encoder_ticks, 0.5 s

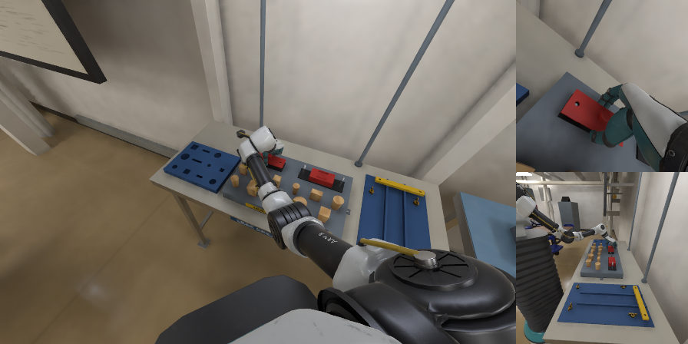R joints 38 2 57 -27 -69 52, 622 -322 50, 1 0 -100, 66 -75 1, 51, tips 15 13 124, 24 79 126, 6 79 125, -10 42 56, -22 42 51. Torso joints 448. Base. Head -23 49. Camera 65 -34 672, 61 -25 -75, -39 -92 0
2477,2067,2698,1738,1258,2635,51,15,13,124,24,79,126,6,79,125,-10,42,56,-22,42,51,448,0,0,2048,1788,2602

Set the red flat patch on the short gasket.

2474,2067,2684,1735,1273,2644,36,16,32,122,22,69,124,6,70,123,-11,42,56,-22,42,51,448,0,0,2048,1790,2603
